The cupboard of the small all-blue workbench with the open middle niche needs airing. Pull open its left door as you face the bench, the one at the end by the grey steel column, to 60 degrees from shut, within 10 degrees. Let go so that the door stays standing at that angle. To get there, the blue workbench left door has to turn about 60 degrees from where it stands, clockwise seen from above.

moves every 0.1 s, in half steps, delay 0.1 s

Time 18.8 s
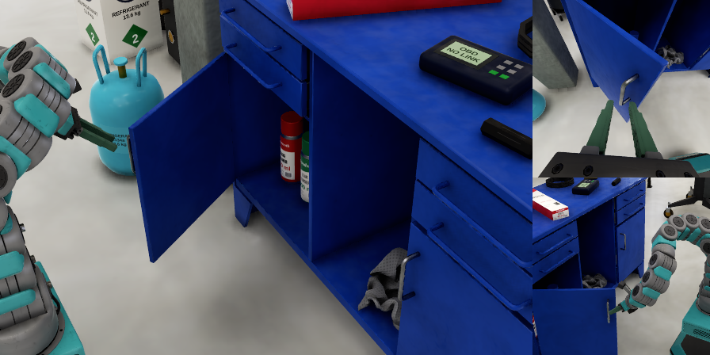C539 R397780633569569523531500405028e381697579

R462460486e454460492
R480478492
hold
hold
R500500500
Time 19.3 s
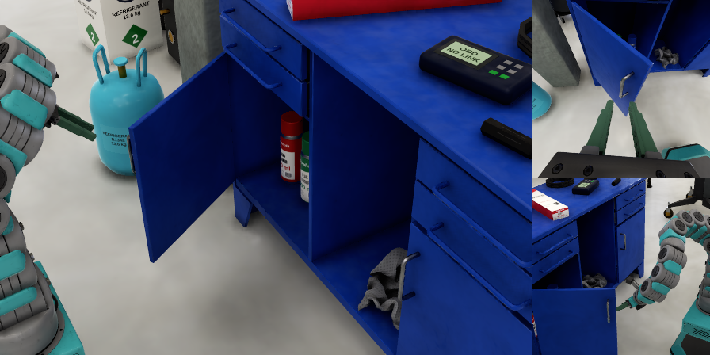C539 R389771630569569522531500405028e373689576

hold
hold
hold
hold
hold
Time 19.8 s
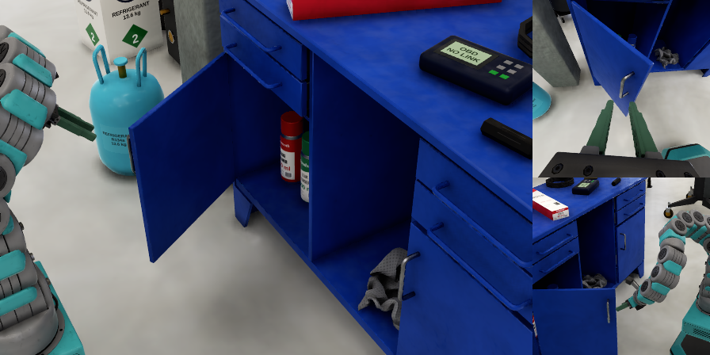C539 R389771630569569522531500405028e373689576

hold
hold
hold
hold
hold
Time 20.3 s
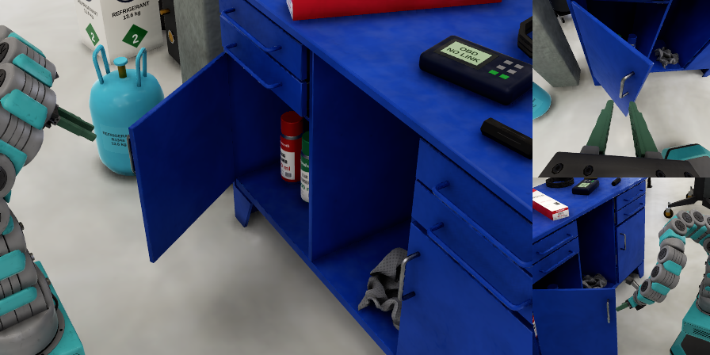C539 R389771630569569522531500405028e373689576

done
